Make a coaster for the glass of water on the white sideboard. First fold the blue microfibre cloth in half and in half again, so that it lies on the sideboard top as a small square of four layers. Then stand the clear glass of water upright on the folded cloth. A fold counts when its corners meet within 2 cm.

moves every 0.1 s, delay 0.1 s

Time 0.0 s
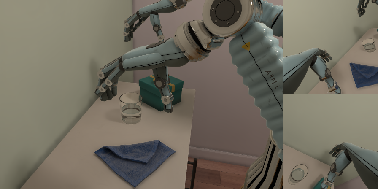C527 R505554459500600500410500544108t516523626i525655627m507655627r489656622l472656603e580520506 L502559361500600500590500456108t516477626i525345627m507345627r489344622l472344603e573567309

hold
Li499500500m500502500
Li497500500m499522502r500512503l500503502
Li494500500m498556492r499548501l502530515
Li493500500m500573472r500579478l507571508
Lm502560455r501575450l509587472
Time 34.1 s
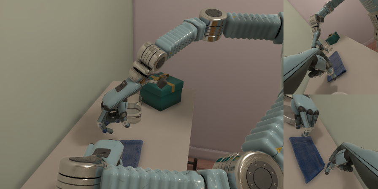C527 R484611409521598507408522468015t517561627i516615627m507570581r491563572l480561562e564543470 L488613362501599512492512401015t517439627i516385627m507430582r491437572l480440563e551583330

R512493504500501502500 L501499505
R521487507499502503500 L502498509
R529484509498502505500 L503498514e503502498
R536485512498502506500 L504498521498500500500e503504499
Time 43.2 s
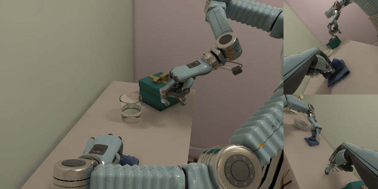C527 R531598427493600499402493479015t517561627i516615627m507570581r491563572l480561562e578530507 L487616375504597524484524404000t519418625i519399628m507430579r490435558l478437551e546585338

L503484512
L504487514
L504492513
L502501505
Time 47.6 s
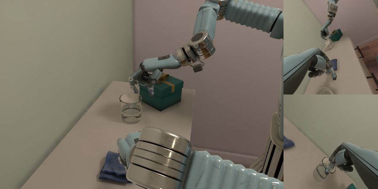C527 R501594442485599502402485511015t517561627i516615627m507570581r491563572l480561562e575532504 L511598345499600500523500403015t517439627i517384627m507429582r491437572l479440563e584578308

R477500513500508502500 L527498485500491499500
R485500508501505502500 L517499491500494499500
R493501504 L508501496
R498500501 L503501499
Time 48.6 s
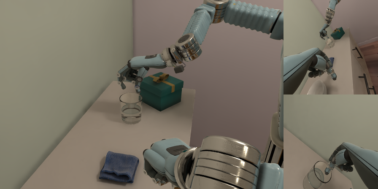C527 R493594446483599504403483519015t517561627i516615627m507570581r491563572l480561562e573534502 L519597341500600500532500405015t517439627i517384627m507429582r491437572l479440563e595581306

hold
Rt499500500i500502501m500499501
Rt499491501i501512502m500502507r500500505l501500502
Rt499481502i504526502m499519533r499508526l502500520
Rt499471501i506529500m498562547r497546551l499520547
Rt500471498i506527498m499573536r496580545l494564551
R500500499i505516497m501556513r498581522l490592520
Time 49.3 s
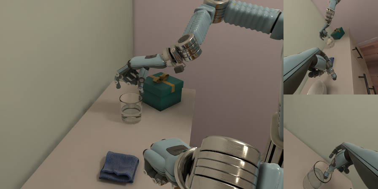C527 R493594446483599504403483519069t516539630i521644629m505606625r488586615l481568599e573534502 L519597341500600500532500405015t517439627i517384627m507429582r491437572l479440563e594581306

Rt500488497m501524499r501550500l493572494
Rm501515497r502520496l499529489
Rr501507498l501509494
Rl500505496
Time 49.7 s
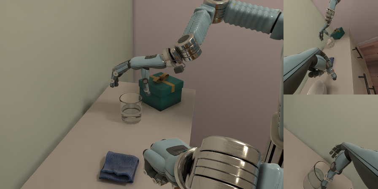C527 R493594446483599504403483519108t516523626i525655627m506647628r488653624l472651607e573534501 L519597341500600500532500405015t517439627i517384627m507429582r491437572l479440563e595581306

hold
Rm500501500
hold
R501502501
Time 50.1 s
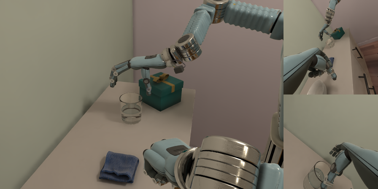C527 R493594446483599504403483519108t516523626i525655627m506655627r488656623l472656603e573534501 L519597341500600500532500405015t517439627i517384627m507429582r491437572l479440563e595581306

R501507501
R500514501
R500519501
R500520500t500502501i500498501m500499501r500498499l500499501
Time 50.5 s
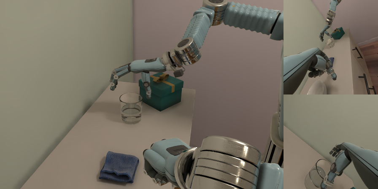C527 R493600446483599504403483519108t516523626i525655627m506655627r488656623l472656603e573537501 L519597341500600500532500405015t517439627i517384627m507429582r491437572l479440563e595581306

R500519500t500504501i500496502m500498501
R500517500t500502500i500498501m500499500
R501517501t500503501i500497501m500498500
R501514500t500505501i500496501m500497500
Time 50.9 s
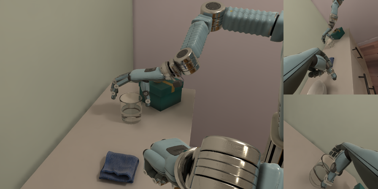C527 R493607446483599504403483519108t516526627i525653628m506654628r488654622l472655604e572541501 L519597341500600500532500405015t517439627i517384627m507429582r491437572l479440563e595581306

R500510500t500499499i500501499m501500500
R500506500m500501500
hold
hold
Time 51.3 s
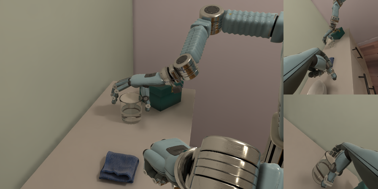C527 R493611446483599504403483519108t516526627i525653628m507653628r488654622l472655604e571545500 L519597341500600500532500405015t517439627i517384627m507429582r491437572l479440563e595581306

Rt500504500i500494500m500495500r500493500l501497502
Rt500507503i500488500m500489500r500487500l501490502
Rt500512501i500488500m500488500r500487500l500489502
Rt500513500i500488500m500488500r500487500l500489499
Rt500511499i500490500m500488500r500494500l499490499
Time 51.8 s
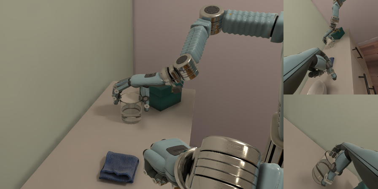C527 R493611446483599504403483519093t516533629i525642627m506643628r488642622l473645607e571545500 L519597341500600500532500405015t517439627i517384627m507429582r491437572l479440563e595581306

Rt500505499i500495500m500495500r500494500l500496499
Rt500500499i500501500m501500500l500497500
Rt500501501i500494501m500497500r500495500l500497500
Rt500507502i499486501m500491500r500498501
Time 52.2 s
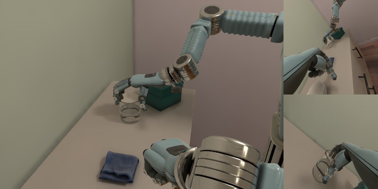C527 R493611446483598504403483519087t516536627i525640627m507640627r488634622l472636606e571545500 L519597341500600500532500405015t517439627i517384627m507429582r491437572l479440563e595581306

Rt500513502i499483501m500490500r500497501
Rt500513501i499486501r500496501
Rr500497500
hold
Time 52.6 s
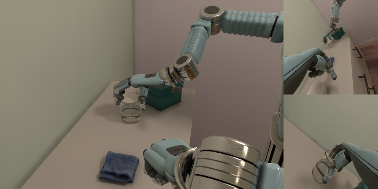C527 R493611446483598504403482519082t516538629i525637627m506637627r488632623l472633606e571545500 L519597341500600500532500405015t517439627i517384627m507429582r491437572l479440563e595581306

Rt501512501
hold
hold
hold
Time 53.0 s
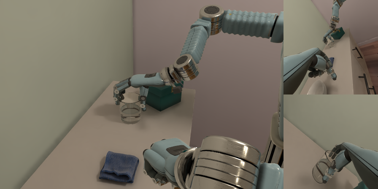C527 R493611446483598504403482519081t516539629i525637627m506637627r488631623l472633606e571545500 L519597341500600500532500405015t517439627i517384627m507429582r491437572l479440563e595581306

hold
R500499501
hold
hold
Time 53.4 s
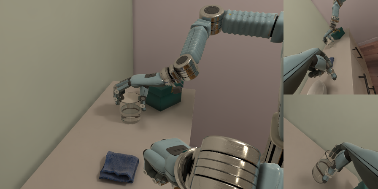C527 R493611446483598504403482519081t516539629i525637627m506637627r488631623l472633606e571545500 L519597341500600500532500405015t517439627i517384627m507429582r491437572l479440563e595581306

hold
R501496500
R501492499
R500485498
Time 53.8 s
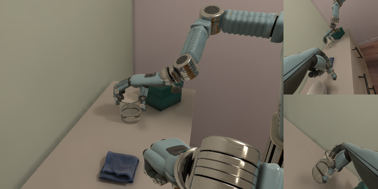C527 R493611446483599504403483519081t516539629i525637627m506637628r488631623l472633606e571544500 L519597341500600500532500405015t517439627i517384627m507429582r491437572l479440563e594581306

R500479496
R500475492499499500500
R500474487500498500500
R499477480500496501500
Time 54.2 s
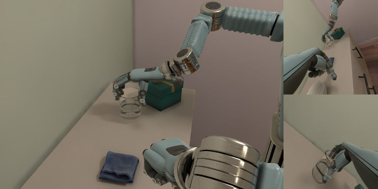C527 R493602444483599503403483518081t516539629i525637627m506637628r488631623l472633606e571538499 L519597341500600500532500405015t517439627i517384627m507429582r491437572l479440563e594581306

R498481471500495501500
R498485464500494500500
R498488458500492500500
R497492455500492500500
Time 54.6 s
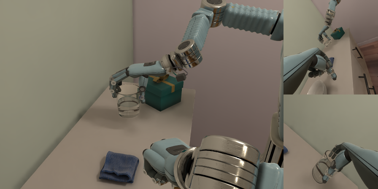C527 R492595430483599502402483510081t516539629i525637627m506637628r488631623l472633606e568535490 L519597341500600500532500405015t517439627i517384627m507429582r491437572l479440563e594581306

R497495454500492501500
R497496453499491501500
R497497453499492501500
R498497454500492501500
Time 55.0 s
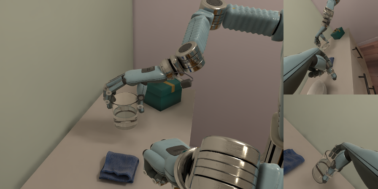C527 R490594412483599500401483499081t516539629i525637627m506637628r488631623l472633606e565536480 L519597341500600500532500405015t517439627i517384627m507429582r491437572l479440563e595581306

R498498454500492500500
R497500457499492500500
R497501461499493501500
R498502469499494501500
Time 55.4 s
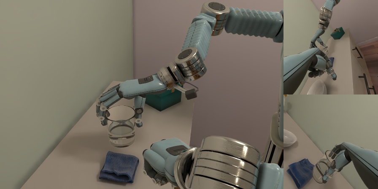C527 R489595391484599498402484487081t516539629i525637627m506637628r488631623l472633606e564538466 L519597341500600500532500405015t517439627i517384627m507429582r491437572l479440563e595581306

R499502476499496501500
R499501484500497501500
R500500491
R500499496
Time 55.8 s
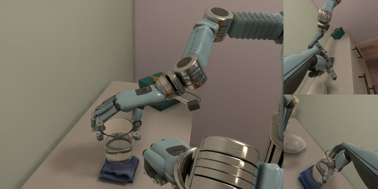C527 R488597379483599497404483480081t516539629i525637627m506637628r488631623l472633606e564541456 L519597341500600500532500405015t517439627i517384627m507429582r491437572l479440563e594581306

hold
R501498501
hold
hold
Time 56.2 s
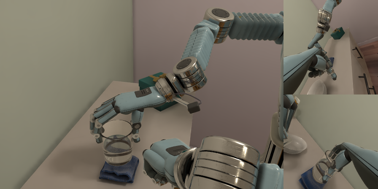C527 R488597378483599497404483480081t516539629i525637627m506637628r488631623l472633606e564541455 L519597341500600500532500405015t517439627i517384627m507429582r491437572l479440563e594581306

hold
R501500500
R501504500
R501509500
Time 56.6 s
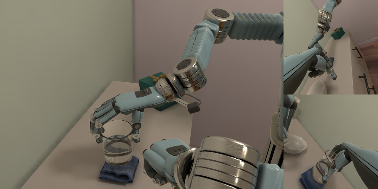C527 R488598379483598497404483480081t516539629i525637627m506637628r488631623l472633606e564542455 L519597341500600500532500405015t517439627i517384627m507429582r491437572l479440563e594581306

R501512500
R501511500
R501509501
R501507501
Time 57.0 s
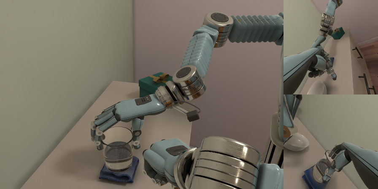C527 R488603378483598497404483480081t516539629i525637627m506637628r488631623l472633606e564545455 L519597341500600500532500405015t517439627i517384627m507429582r491437572l479440563e595581306

R501506500
R501504500
R501502501
R501501501 L500499501
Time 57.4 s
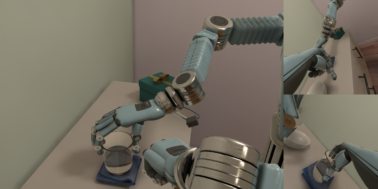C527 R488607378483598497404483480081t516539629i525637627m506637628r488631623l472633606e564547454 L519597341500600500532500405015t517439627i517384627m507429582r491437572l479440563e595581306

hold
Rt499511501m500492500r501497500
hold
R501501500t499508501i499489501m500494500r501498500
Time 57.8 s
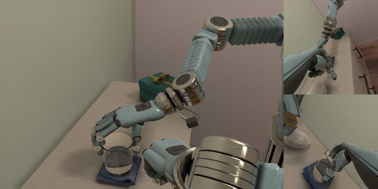C527 R488607378483598497404483480081t516539630i525637627m506637628r489631623l472633606e564547454 L519597341500600500532500405015t517439627i517384627m507429582r491437572l479440563e594581306

Rt500502500i500496500m500498500r500499500
Rt501499500i500501500m500501500r500501500l500501500
Rt501497498i500503500m500503500r499503500l500504500
Rt501498499i500505500m500505500r500505500l500506500
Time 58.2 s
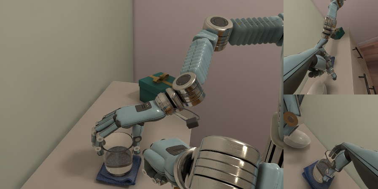C527 R488607378483598497404482480083t516538629i525638627m506638628r489632622l472634606e564547454 L519597341500600500532500405015t517439627i517384627m507429582r491437572l479440563e594581306

Rt500487497i499514500m500517499r500525500l500518499
Rt500487498i499515500m500518499r500523500l499521494
Rt500485497i500512499m500511499r500516499l500511497
Rt500493499i500504500m500502500r500503499l501500501
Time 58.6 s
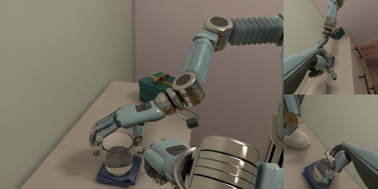C527 R488607378483598497404483480108t516525627i524654628m506656627r488656623l471655603e564547454 L519597341500600500532500405015t517439627i517384627m507429582r491437572l479440563e594581306

hold
Rl501499501
Rt500501500m500499500l500502498
Rt500502500
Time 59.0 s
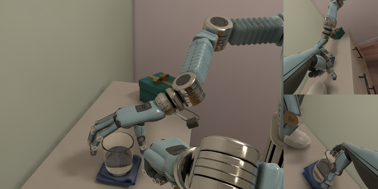C527 R488607378483598497404483480108t516521626i525656628m506656627r488656622l473654605e564547454 L519597341500600500532500405015t517439627i517384627m507429582r491437572l479440563e594581306

R500499501
hold
hold
Rl500500501
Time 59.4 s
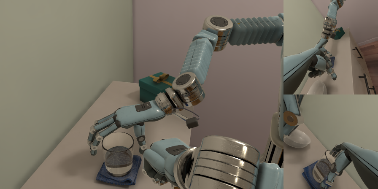C527 R488607378483598497404483480108t517524626i525656628m506655627r488656622l472656603e564547454 L519597341500600500532500405015t517439627i517384627m507429582r491437572l479440563e594581306

hold
R500499500
hold
R501498500
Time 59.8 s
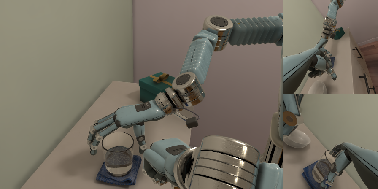C527 R488607378483598497404483480108t517524626i525656628m506655627r488656622l472655604e564547454 L519597341500600500532500405015t517439627i517384627m507429582r491437572l479440563e594581306

R501497501
R500495501
R501488500
R501481500
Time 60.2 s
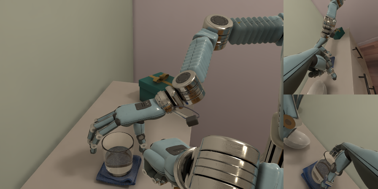C527 R488605378483598497404483480108t517524626i525655628m506655627r488656622l472654604e564546454 L519597341500600500532500405015t517439627i517384627m507429582r491437572l479440563e594581306

R501476500
R503473501
R510472503e502472506
R520474504e503469509
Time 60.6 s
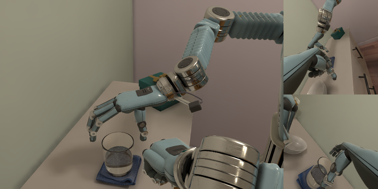C527 R489595379483598497404483480108t517524626i525655628m506655627r488656622l472654604e564540456 L519597341500600500532500405015t517439627i517384627m507429582r491437572l479440563e594581306

R529477506e504472515
R534480507
R529485506
R520491504
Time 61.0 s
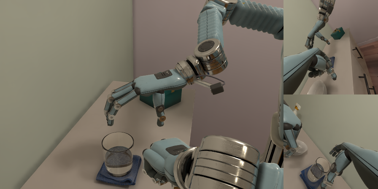C527 R502585381482598496404482480108t517524626i525655628m506655627r488656622l472654604e566528461 L519597341500600500532500405015t517439627i517384627m507429582r491437572l479440563e594580306

R510496502
hold
hold
hold
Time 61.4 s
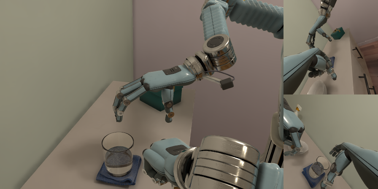C527 R505583382483598497404482480108t517524626i525655628m506655627r488656622l472654604e566525463 L519597341500600500532500405015t517439627i517384627m507429582r491437572l479440563e594581306

hold
hold
hold
hold
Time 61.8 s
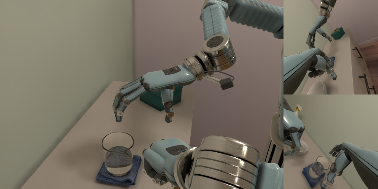C527 R505583382483598497404483480108t517524626i525655628m506655627r488656622l472654604e566525463 L519597341500600500532500405015t517439627i517384627m507429582r491437572l479440563e594581306

hold
hold
hold
hold
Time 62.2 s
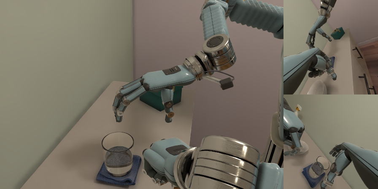C527 R505583382483598497404483480108t517524626i525655628m506655627r488656622l472654604e566525463 L519597341500600500532500405015t517439627i517384627m507429582r491437572l479440563e594581306

done
